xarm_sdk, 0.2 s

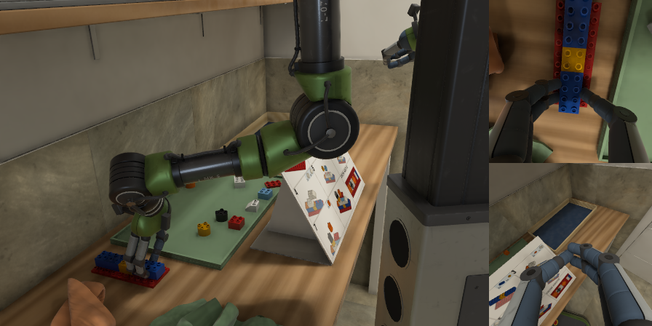R 479 -88 371, 79 26 -56, 27 -96 -6, 0, tips 0 -4 145, 12 4 146, -12 5 146. L 155 527 31, 2 19 -98, 89 -44 -7, 25, tips 0 21 144, 12 -21 146, -12 -21 146. Base. Camera -579 347 544, 93 -4 -38, -6 -100 -4
right.set_servo_cartesian([479.5, -87.6, 370.8, -173.5, -55.7, 10.6])
right.set_gripper_position(0)
right.move_thumb(0.0, -4.0, 144.6)
right.move_index(11.5, 4.4, 146.2)
right.move_middle(-11.5, 5.1, 146.0)
left.set_servo_cartesian([154.9, 527.1, 30.6, -176.0, -10.4, 62.8])
left.set_gripper_position(169)
left.move_thumb(0.0, 21.2, 144.2)
left.move_index(11.5, -21.3, 146.2)
left.move_middle(-11.5, -20.7, 146.3)
base.move(0.0, 0.0, 0.0)

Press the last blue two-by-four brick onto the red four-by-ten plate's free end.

right.set_servo_cartesian([479.4, -87.7, 371.0, -173.5, -55.7, 10.6])
right.move_thumb(0.0, -2.8, 144.2)
right.move_index(11.5, 4.0, 146.1)
right.move_middle(-11.5, 3.7, 145.8)
left.set_servo_cartesian([155.3, 527.6, 14.8, -176.0, -10.2, 62.8])
left.set_gripper_position(69)
left.move_thumb(0.0, -3.8, 133.3)
left.move_index(11.5, -0.4, 138.4)
left.move_middle(-11.5, 1.2, 137.7)
base.move(-0.1, 0.0, 0.0)
